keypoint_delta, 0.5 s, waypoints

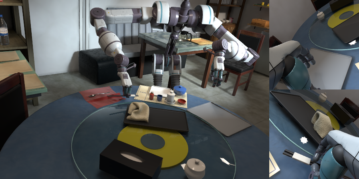R 8 744 1435, -1 100 0, 27 0 -96, 0, tips 24 43 133, 28 70 135, 9 55 79. L 602 588 1472, 0 100 -1, 4 1 100, 77, tips 21 -9 153, 30 -106 155, 6 -106 155. Base. Camera 794, 4 43 90, 100 -9 0

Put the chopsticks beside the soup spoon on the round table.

R447504527496501505503501497t501505498i500497499m500500500 L500500500500500504500500495t500500500i500500500m500500500
